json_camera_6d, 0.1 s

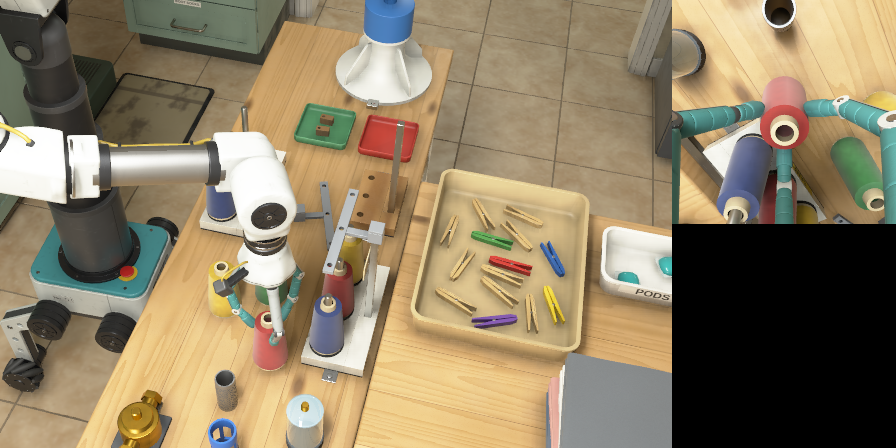R -103 158 1330, -3 66 75, -27 -72 63, 39, tips 0 -26 199, 23 13 199, -22 13 199. Base. Camera 1214, 3 -66 -75
{"arm": {"position": [-0.103, 0.158, 1.330], "rotation": [-0.961, 0.186, -0.204, -0.274, -0.724, 0.633], "gripper": 0.039, "thumb": [0.000, -0.026, 0.199], "index": [0.023, 0.013, 0.199], "middle": [-0.022, 0.013, 0.199]}, "base": [0.000, 0.000, 0.000]}

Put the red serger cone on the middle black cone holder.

{"arm": {"position": [-0.106, 0.100, 1.300], "rotation": [-0.961, 0.186, -0.205, -0.275, -0.724, 0.632], "gripper": 0.024, "thumb": [0.000, -0.015, 0.196], "index": [0.008, 0.004, 0.194], "middle": [-0.006, 0.003, 0.195]}, "base": [0.000, 0.000, 0.000]}
